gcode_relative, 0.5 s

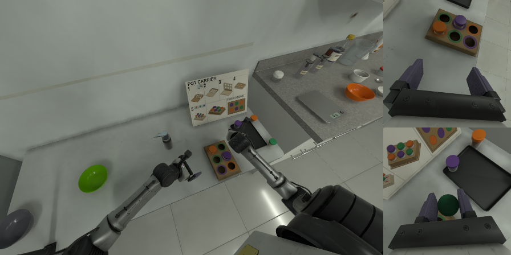R 367 -473 117, 43 -58 -70, -81 -59 0, 43. L 370 -164 110, -8 -76 -64, -99 10 0, 94. Base. Camera 215 -42 788, 42 -32 -85, -61 -79 0

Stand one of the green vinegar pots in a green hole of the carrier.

T1 G91 G1 X4.8 Y63.7 Z-18.4 A-0.1 B-0.1 C-6.8 S36.8
